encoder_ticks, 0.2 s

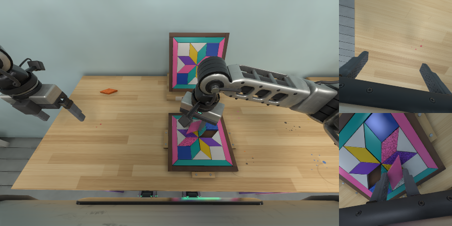R joints 65 34 -76 124 -108 100 112, 326 -90 910, 0 0 -100, 45 89 1, 30. L joints 81 85 -84 125 -92 88 39, 330 347 952, 0 0 -100, -1 -100 0, 110. Torso joints 424. Base. Head 0 55. Camera 112 0 1286, 57 0 -82, 0 -100 0
2784,2434,1180,3459,816,3190,3328,30,2972,3012,1087,3466,997,3048,2496,110,424,0,0,2048,2049,2674

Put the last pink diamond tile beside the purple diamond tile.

2743,2541,1205,3524,810,3180,3455,18,2972,3011,1087,3466,996,3048,2496,110,424,0,0,2048,2048,2673
